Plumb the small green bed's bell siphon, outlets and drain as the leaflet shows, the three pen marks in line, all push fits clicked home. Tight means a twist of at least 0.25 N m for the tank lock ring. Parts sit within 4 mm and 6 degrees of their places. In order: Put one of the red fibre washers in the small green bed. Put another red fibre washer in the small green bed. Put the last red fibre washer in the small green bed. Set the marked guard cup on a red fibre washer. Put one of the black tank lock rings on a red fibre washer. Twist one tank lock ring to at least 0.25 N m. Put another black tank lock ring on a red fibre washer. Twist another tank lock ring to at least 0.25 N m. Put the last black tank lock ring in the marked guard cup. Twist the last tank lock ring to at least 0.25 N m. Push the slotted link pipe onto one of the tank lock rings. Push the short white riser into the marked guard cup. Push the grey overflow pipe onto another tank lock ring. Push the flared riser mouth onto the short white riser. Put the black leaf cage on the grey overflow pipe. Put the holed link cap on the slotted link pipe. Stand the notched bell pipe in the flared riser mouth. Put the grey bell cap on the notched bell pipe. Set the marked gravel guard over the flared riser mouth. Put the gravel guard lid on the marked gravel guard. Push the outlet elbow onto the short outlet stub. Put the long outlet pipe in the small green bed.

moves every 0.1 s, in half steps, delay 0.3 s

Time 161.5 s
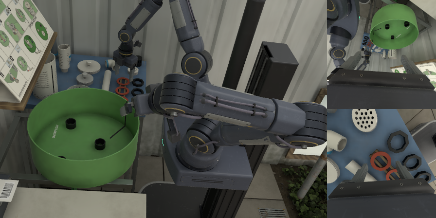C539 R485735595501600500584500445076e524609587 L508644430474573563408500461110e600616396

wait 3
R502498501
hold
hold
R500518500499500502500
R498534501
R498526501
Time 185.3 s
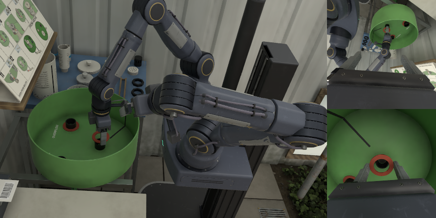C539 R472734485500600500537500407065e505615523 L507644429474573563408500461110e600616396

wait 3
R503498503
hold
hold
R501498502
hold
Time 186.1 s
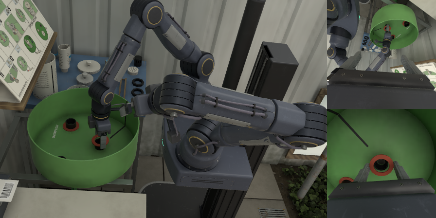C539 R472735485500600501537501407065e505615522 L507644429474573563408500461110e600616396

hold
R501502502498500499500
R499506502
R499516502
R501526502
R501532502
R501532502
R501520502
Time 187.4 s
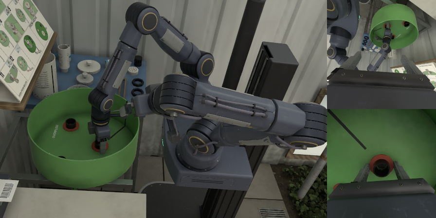C539 R472743485500600500537500407065e501620520 L508644429474573563408500461110e600616396

hold
hold
hold
hold
R501496504499500502460
R500472508499504502460
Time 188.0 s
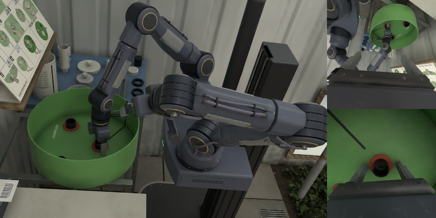C539 R472743485500600499537499407081e501620520 L508644429474573563408500461110e600616396

R499442512500508500460
R494420529500514500500
R487410548500520500500
R481414567500524500460
R478424579501524498500
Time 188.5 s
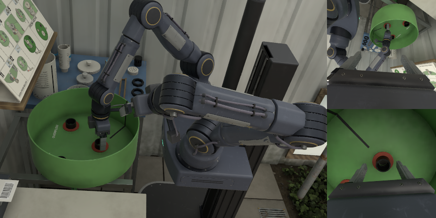C539 R471732488499600499531500405067e506613525 L507644429474573563408500461110e600616396

R475430589501524498500
R472436592500524500500
R472442594500526500500
R471446596500526500500
R470454602502524501500
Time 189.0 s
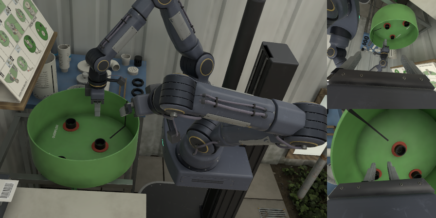C539 R465712509500600499510499400027e515603543 L507644429474573563408500461110e600616396

R471468604502524501500
R468490607500524500500
R471514606500524500500
R470534602500524500500
R471550598502526501500
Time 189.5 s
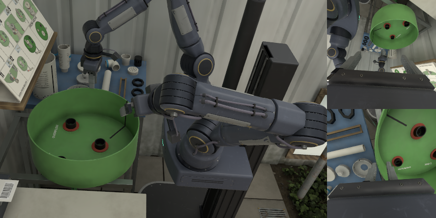C539 R456702536500600499486499401027e519601555 L508644430474573563408500461110e600616396

R472562592502526501500
R477568585500524500500
R478574579500524500500
R481576569500522500500
R487568548501516502500
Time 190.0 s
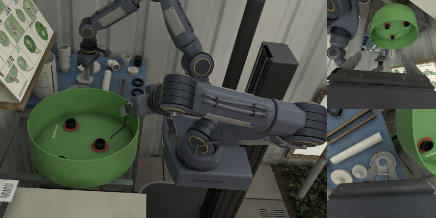C539 R448716561500600500464500407027e509608561 L507644430474573563408500461110e600616396

R494554529501508502500
R499528512
hold
hold
hold
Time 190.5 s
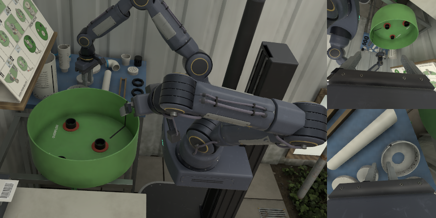C539 R445732573500600500453500412027e500618565 L507644430474573563408500461110e600616396

hold
R502500501
R502500499
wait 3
R500516500
R500534500500502500500
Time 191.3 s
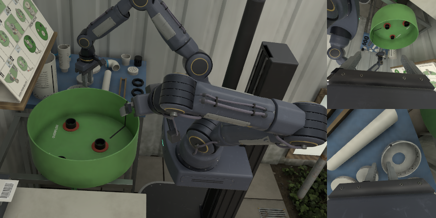C539 R445732572500600500453500412027e500618565 L507644430474573563408500461110e600616396

R500540500
R500536500
R500520500
R502506501
hold
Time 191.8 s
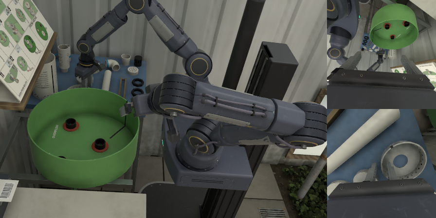C539 R445740572500600500452500412027e496623565 L507644430474573563408500461110e600616396

hold
R500498500500500500474
hold
R502498501
hold
hold
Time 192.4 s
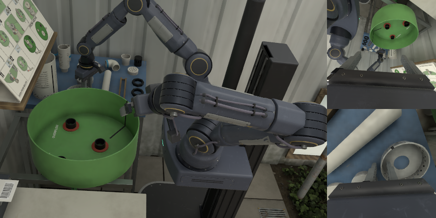C539 R444741572500600500452500412027e495623565 L507644430474573563408500461110e600616396

hold
R502494501
R502472499500496500500
R504444495500492500500
R505418491500486500500
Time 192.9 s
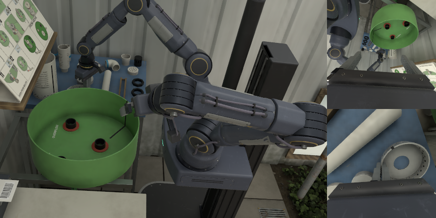C539 R445740572500600500452500412002e496623565 L507644430474573563408500461110e600616396

R506398487500480500500
R507392483498476499500
R506390479498474499500
R507396473500476500500
R511400468500476500500
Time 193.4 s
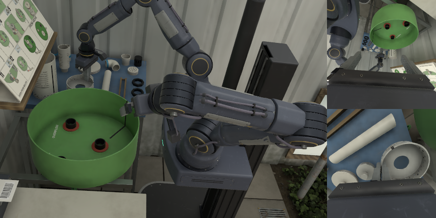C539 R446716569500600500468500405002e507611565 L508644430474573563408500461110e600616396

R516410450500476500500
R521428431500476500500
R526464414500474500500
R529500404500474500500
R530526400500476500500
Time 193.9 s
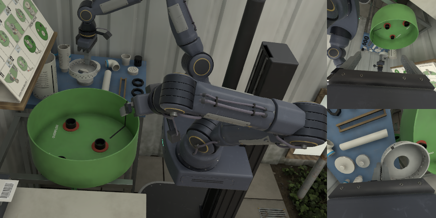C539 R449694557500600500488500401002e519602563 L507644430474573563408500461110e600616396

R530540400498476499500
R530548407498476499500
R528552408498474499500
R526556412500474500500
R526560414500474500500
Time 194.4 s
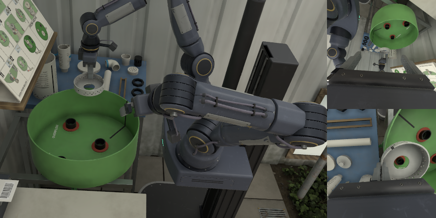C539 R456701531500600500511500401002e518601555 L507644430474573563408500461110e600616396

R525564416498476499500
R527566418498476499500
R525570426498476501500
R520572435499476502500
R514562456500484500500
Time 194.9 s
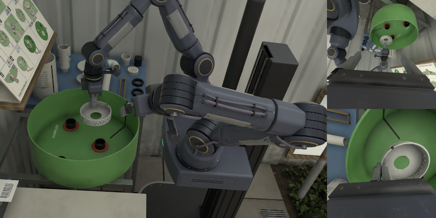C539 R463719506500600500536500407002e510606542 L507644429474573563408500461110e600616396

R509550475498492499500
R504528493
hold
hold
hold
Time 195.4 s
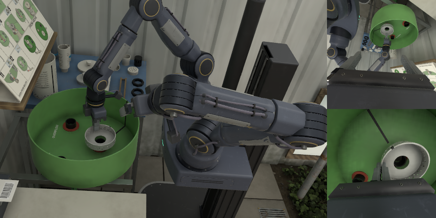C539 R466733497500600500546500411002e502614532 L507644429474573563408500461110e600616396

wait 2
R501500502
R501504502499500502500
R499514502
R501524502
R501530502
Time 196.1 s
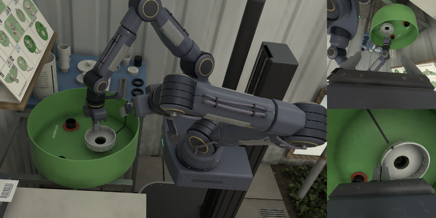C539 R466734497500600500546500411002e502614532 L507644429474573563408500461110e600616396

R502530501
R502518501
hold
hold
R503500503500500500520
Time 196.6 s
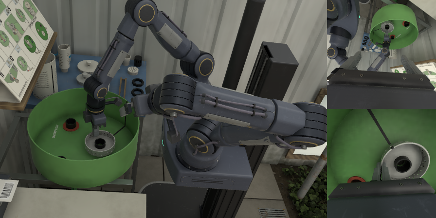C539 R465740497500600500546500411002e499618530 L507644429474573563408500461110e600616396

hold
hold
hold
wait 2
R501486502
R503462505
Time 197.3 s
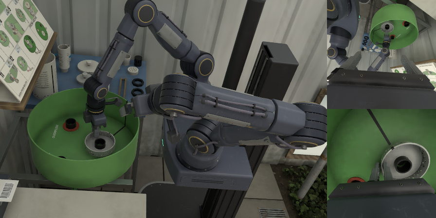C539 R466740498500600500545500411022e499618530 L507644429474573563408500461110e600616396

R507434512500500500540
R513412522500502500540
R518406534500502500540
R521404543500502500540
R525410551500502500540
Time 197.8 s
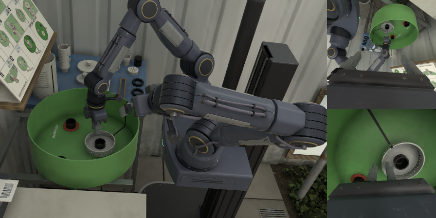C539 R466730499500600500545500411022e505611535 L507644429474573563408500461110e600616396

R529418560500500500540
R535434570500500500528
R540448582501502498500
R545468591
R546490596
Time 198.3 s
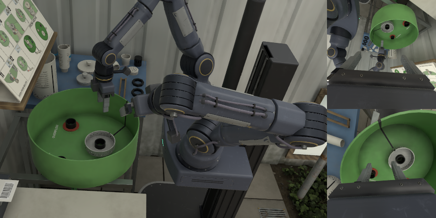C539 R473707512499600499544500410062e523598552 L508644429474573563408500461110e600616396

R547508594
R547522594502502501500
R544532589
R544542589500502500500
R542548586
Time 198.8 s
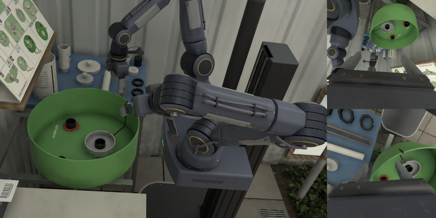C539 R484703536500600500543500410075e539594566 L508644430474573563408500462110e600616396

R541552584
R538556579
R538560579502502501500
R536562574
R533566567
